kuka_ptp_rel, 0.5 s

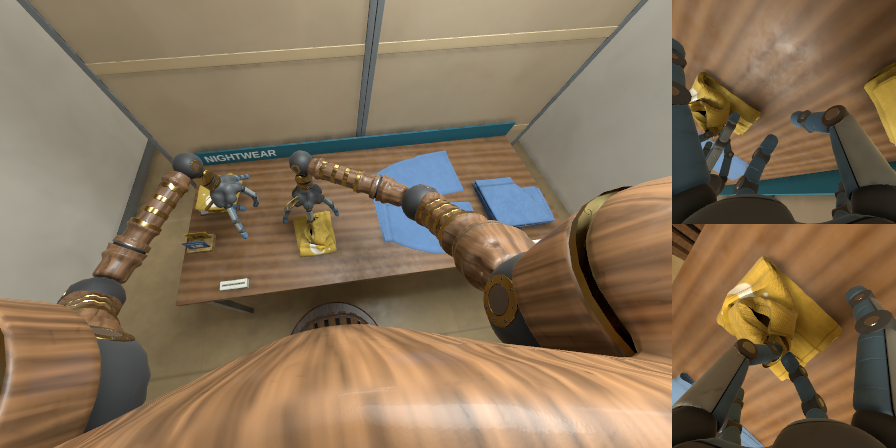R joints 20 46 -82 80 56 -96 58, 583 23 98, -23 0 -97, 97 0 -23, 0, tips 0 -12 178, 116 0 177, 0 7 176, -115 0 177. L joints 66 49 -89 95 66 -85 -63, 643 275 159, 0 -34 -94, 0 94 -34, 35, tips 0 27 179, 146 0 157, 0 -27 179, -145 0 158. Torso joints 546. Base. Camera 100 -8 969, 44 -7 -89, -16 -99 0

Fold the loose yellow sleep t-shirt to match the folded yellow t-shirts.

R: PTP_REL {A1 -10.25, A2 3.47, A3 6.03, A4 -20.65, A5 7.95, A6 0.99, A7 -10.25}
L: PTP_REL {A1 0.04, A2 -0.01, A3 -0.02, A4 0.08, A5 -0.03, A6 -0.02, A7 0.04}
